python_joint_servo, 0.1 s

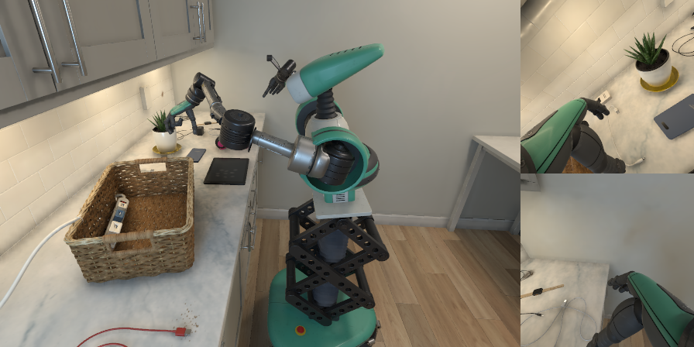R joints -21 60 84 128 42 -114 87, 292 -602 1149, 57 -12 -81, -17 -98 2, 96, tips 15 -12 123, 21 106 124, 4 106 125, -13 107 122, -28 104 102. L joints 114 -3 -82 60 66 -86 62, 602 -114 1096, 1 2 -100, -100 0 -1, 82, tips 15 2 124, 24 -95 126, 6 -95 125, -10 -40 66, -21 -39 60. Torso joints 218. Base. Camera 204 974 1494, 7 -88 -47, -100 -8 1
right.servo_j([-0.362, 1.046, 1.461, 2.230, 0.740, -1.992, 1.526])
right.gripper.move(0.096)
right.move_thumb(0.015, -0.012, 0.123)
right.move_index(0.021, 0.106, 0.124)
right.move_middle(0.004, 0.106, 0.125)
right.move_ring(-0.013, 0.107, 0.122)
right.move_little(-0.028, 0.104, 0.102)
left.servo_j([1.983, -0.053, -1.438, 1.046, 1.144, -1.506, 1.077])
left.gripper.move(0.082)
left.move_thumb(0.015, 0.002, 0.124)
left.move_index(0.024, -0.095, 0.126)
left.move_middle(0.006, -0.095, 0.125)
left.move_ring(-0.010, -0.040, 0.066)
left.move_little(-0.021, -0.039, 0.060)
torso.move(0.218)
base.move(0.000, 0.000, 0.000)

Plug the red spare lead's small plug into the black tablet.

right.servo_j([-0.362, 1.046, 1.463, 2.233, 0.740, -1.995, 1.527])
left.servo_j([1.983, -0.048, -1.438, 1.054, 1.144, -1.507, 1.079])
left.move_index(0.024, -0.096, 0.126)
base.move(-0.005, 0.056, 0.001)
